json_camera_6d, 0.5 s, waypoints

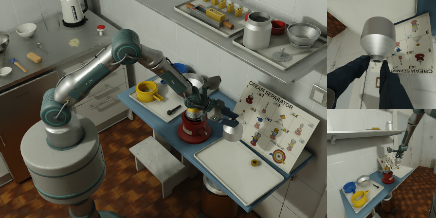R 327 38 1702, 83 36 43, 2 -79 62, 30. Base. Camera 1449, -4 -74 -67
{"arm": {"position": [0.327, 0.038, 1.702], "rotation": [-0.561, 0.504, 0.657, 0.019, -0.785, 0.619], "gripper": 0.030}, "base": [0.000, 0.000, 0.000]}

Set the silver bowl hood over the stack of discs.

{"arm": {"position": [0.200, -0.110, 1.757], "rotation": [-0.580, 0.601, 0.550, -0.209, -0.763, 0.612], "gripper": 0.023}, "base": [0.000, 0.000, 0.000]}
